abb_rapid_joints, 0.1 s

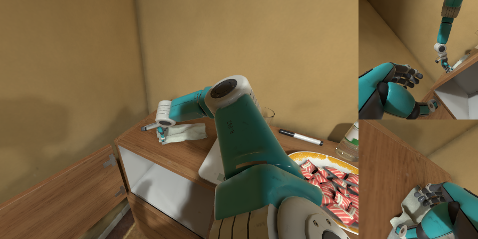R joints -54 111 29 76 68 -36 70, 385 -440 811, 2 -2 -100, 72 -70 3, 44, tips 10 2 82, 14 56 83, 2 56 82, -9 56 81, -18 58 72. L joints 52 56 -77 118 7 19 58, 290 -9 860, 8 -82 -56, -27 52 -81, 34, tips 10 -9 82, 14 -53 83, 2 -53 83, -8 -54 80, -18 -55 72. Torso joints 269. Head -60 33. Camera 98 -78 1178, 42 -73 -55, -87 -50 0
T_ROB_R: MoveAbsJ [-54.0,110.8,28.5,75.8,67.6,-36.2,69.7], vmax, fine, tool0;
T_ROB_R: g_MoveTo 43.6;
T_ROB_R: Set_thumb [9.8,2.3,81.5];
T_ROB_R: Set_index [14.0,55.7,82.6];
T_ROB_R: Set_middle [2.4,55.9,82.4];
T_ROB_R: Set_ring [-8.7,56.3,80.5];
T_ROB_R: Set_little [-18.3,58.2,72.3];
T_ROB_L: MoveAbsJ [52.3,55.5,-77.3,118.0,7.1,18.9,58.0], vmax, fine, tool0;
T_ROB_L: g_MoveTo 34.3;
T_ROB_L: Set_thumb [9.6,-8.9,81.9];
T_ROB_L: Set_index [14.0,-53.3,82.6];
T_ROB_L: Set_middle [2.4,-52.8,82.8];
T_ROB_L: Set_ring [-8.3,-53.7,80.3];
T_ROB_L: Set_little [-18.3,-55.0,72.3];
Set_torso [268.6];
Set_head [-60.0,33.0];

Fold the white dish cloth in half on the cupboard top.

T_ROB_R: MoveAbsJ [-54.7,111.4,28.7,74.5,69.0,-35.6,68.8], vmax, fine, tool0;
T_ROB_R: g_MoveTo 51.8;
T_ROB_R: Set_thumb [10.7,-3.5,81.2];
T_ROB_R: Set_index [14.0,59.8,82.7];
T_ROB_R: Set_middle [2.4,59.5,82.5];
T_ROB_R: Set_ring [-8.7,59.7,80.5];
T_ROB_R: Set_little [-18.2,61.1,71.3];
T_ROB_L: MoveAbsJ [52.3,55.6,-77.3,118.0,7.1,18.9,57.9], vmax, fine, tool0;
T_ROB_L: g_MoveTo 34.6;
T_ROB_L: Set_thumb [9.7,-8.8,81.9];
T_ROB_L: Set_index [13.9,-52.9,82.6];
T_ROB_L: Set_middle [2.4,-53.1,82.8];
T_ROB_L: Set_ring [-8.2,-53.3,80.3];
T_ROB_L: Set_little [-18.3,-54.8,72.3];
